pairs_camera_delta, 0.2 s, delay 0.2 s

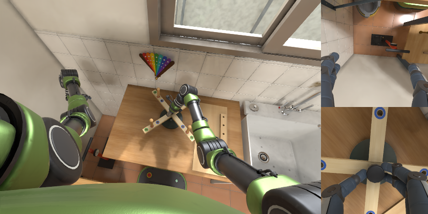R 78 29 978, -10 28 95, 70 -66 27, 25, tips 0 -21 145, 12 21 146, -12 21 147. L -505 -2 955, 0 47 88, -19 87 -46, 126, tips 0 75 145, 12 -74 147, -12 -74 147. Camera 1002, 0 -47 -88

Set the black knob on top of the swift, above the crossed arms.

R: position x=-2 y=-2 z=+2 rotation rx=+0.3 ry=+29.5 rz=+57.2 grip=-14 thumb thumb_x=+0 thumb_y=+10 thumb_z=-3 index index_x=+0 index_y=-6 index_z=-2 middle middle_x=+0 middle_y=-8 middle_z=-2 | L: position x=+0 y=+0 z=+0
